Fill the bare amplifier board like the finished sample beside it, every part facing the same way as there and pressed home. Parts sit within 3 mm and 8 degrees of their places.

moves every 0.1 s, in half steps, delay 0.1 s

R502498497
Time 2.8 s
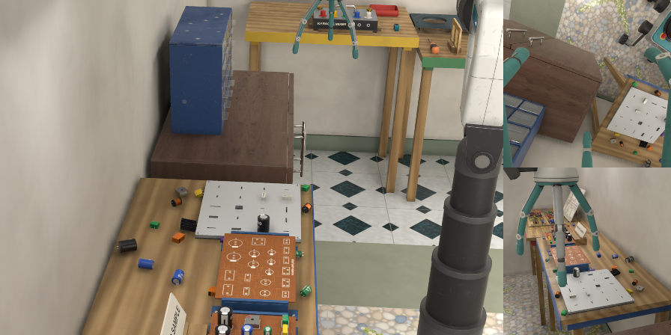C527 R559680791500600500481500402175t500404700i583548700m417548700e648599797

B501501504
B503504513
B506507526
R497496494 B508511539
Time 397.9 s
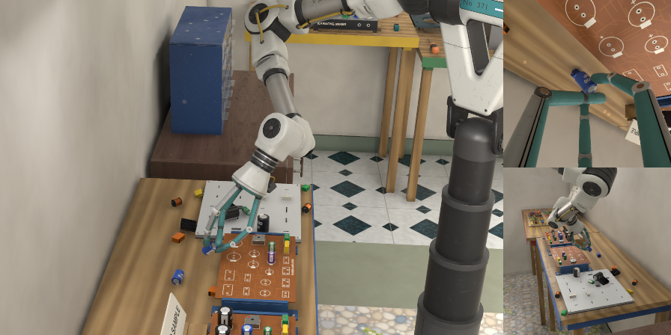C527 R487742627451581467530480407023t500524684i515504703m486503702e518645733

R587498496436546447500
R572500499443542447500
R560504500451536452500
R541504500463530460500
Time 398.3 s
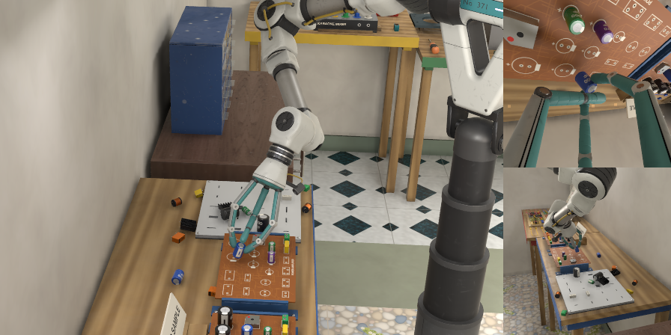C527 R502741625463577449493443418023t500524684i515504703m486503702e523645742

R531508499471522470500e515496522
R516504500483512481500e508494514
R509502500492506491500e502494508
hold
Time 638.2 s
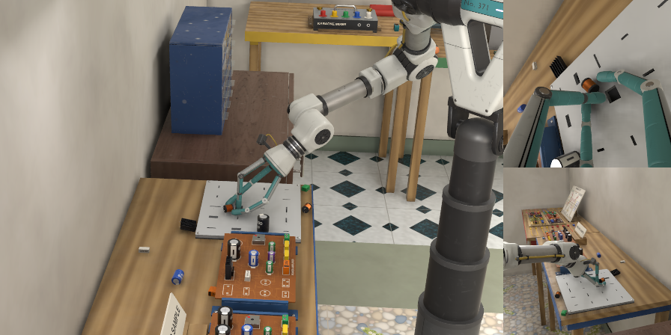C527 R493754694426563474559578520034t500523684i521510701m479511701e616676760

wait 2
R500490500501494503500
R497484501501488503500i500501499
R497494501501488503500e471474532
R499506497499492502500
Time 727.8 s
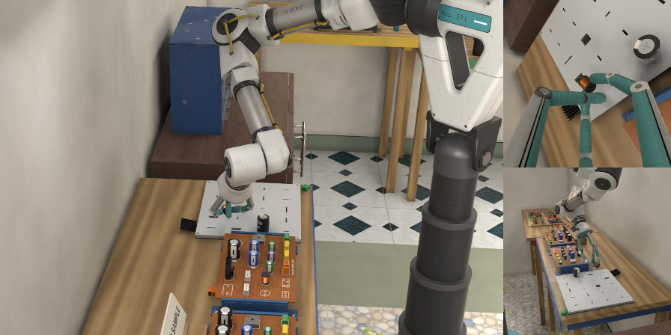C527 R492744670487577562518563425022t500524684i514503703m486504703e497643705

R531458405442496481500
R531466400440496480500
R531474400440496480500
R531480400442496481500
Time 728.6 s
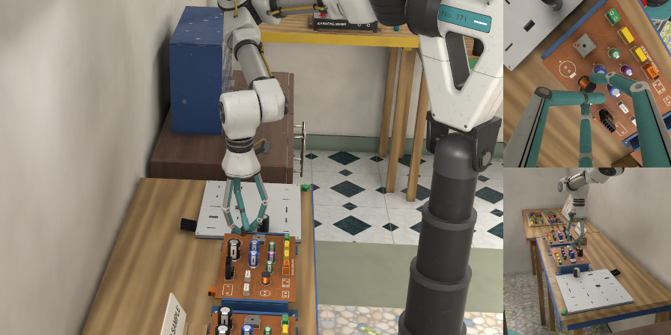C527 R503736633507600499530497405022t500524684i514503703m486504703e501631719

R531506400438496483500
R529514404438496483500
R529520408438496483500
R526528421442496485500e503520495
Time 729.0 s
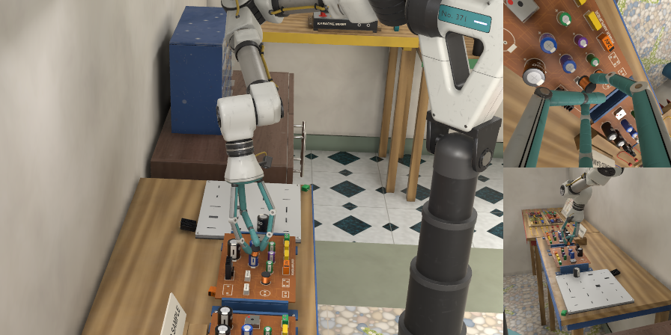C527 R508736614517592465530461413022t500524684i514503703m486504703e503631722

R523532435449498489500
R516536452465500494500
R513538466480500495500
R510528483
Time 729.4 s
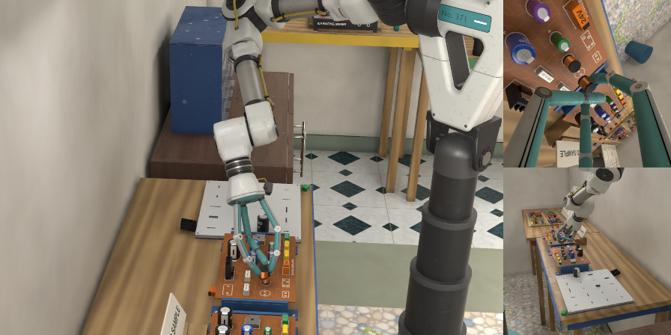C527 R512741600525576440528435429022t500524684i514503703m486504703e503636720

R507514492496500500500
R505504498
hold
hold
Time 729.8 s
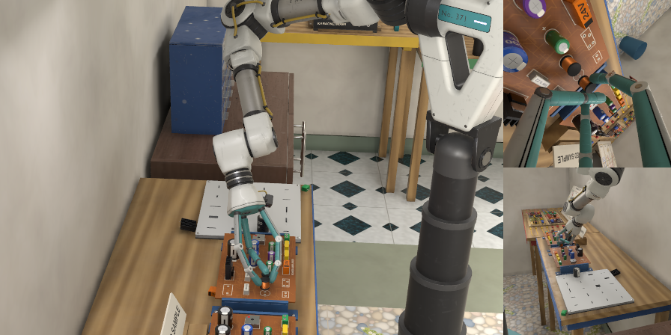C527 R513744598525573437527432432022t500524684i514503703m486504703e503639719

hold
hold
hold
R505498498
hold
hold
R505496498
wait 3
R504502498509502500500
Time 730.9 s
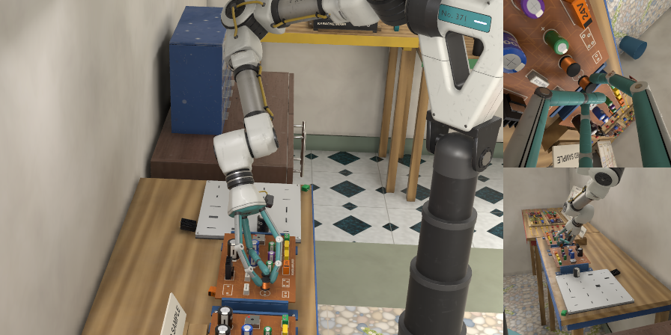C527 R513744597525573437527432432022t500524684i514503703m486504703e503639718

R504504498514504499500
R505506496514502499500
hold
R503504499
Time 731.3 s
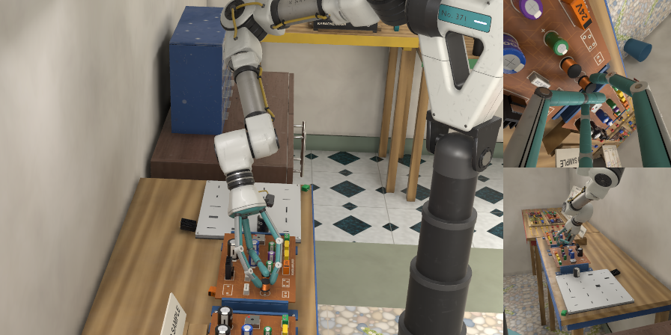C527 R513746597525577441526436428022t500524684i514503703m486504703e502640717

hold
R503504502
R503506502
hold
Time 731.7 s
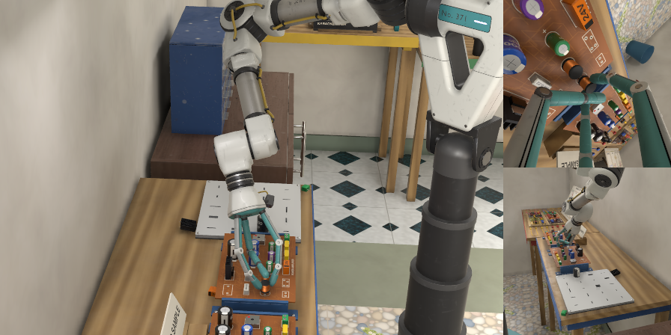C527 R513746597525577442526437427022t500524684i514503703m486504703e502640716

hold
R504502500
hold
hold
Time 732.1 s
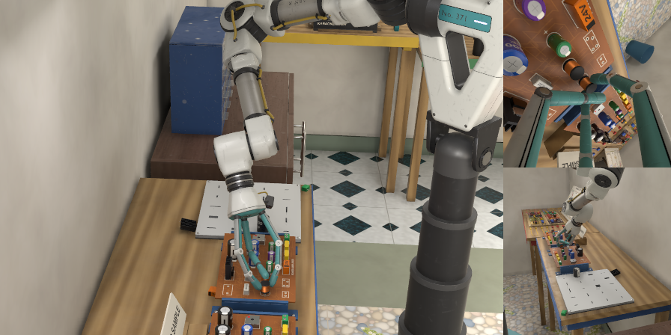C527 R513747598525577442526437427022t500524684i514504703m486505703e502640716

R506504501
R506508501
R506510501
R506510501
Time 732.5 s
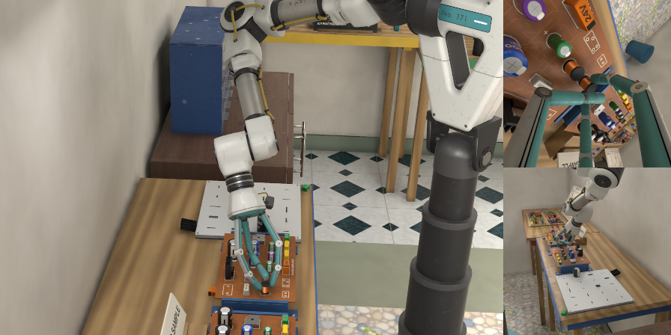C527 R513747598525577442526436427022t500524684i514504703m486505703e502641716

hold
R504506500
hold
hold
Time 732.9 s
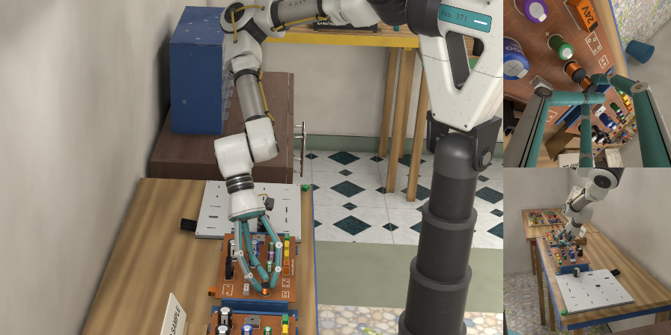C527 R513748598525577441526436427022t500524684i514504703m486505703e502641716

R505498498
R506492497
R506492497
hold
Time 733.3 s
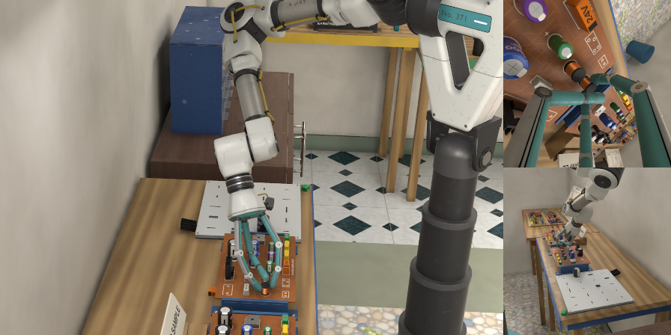C527 R513748598525577442526437427022t500524684i514504703m486504703e502641716

hold
hold
Rt500520483i514508500m485509500
R505496498i512507499m487508500
Rt500517485i512507499m487508499
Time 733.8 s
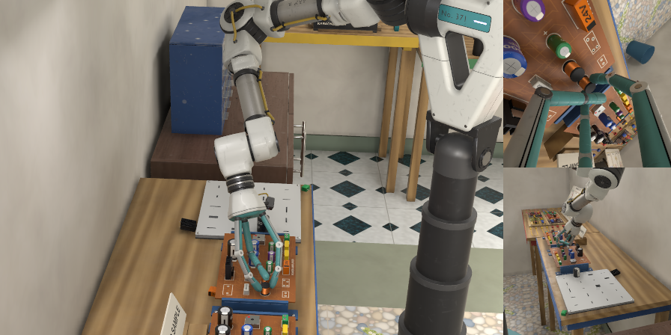C527 R513748597525577442526437427027t500529681i514503703m485504703e502641716

Rt500506493i512508498m489508498
Ri506507498m496505498
Ri503505498m499503498
Ri499502499
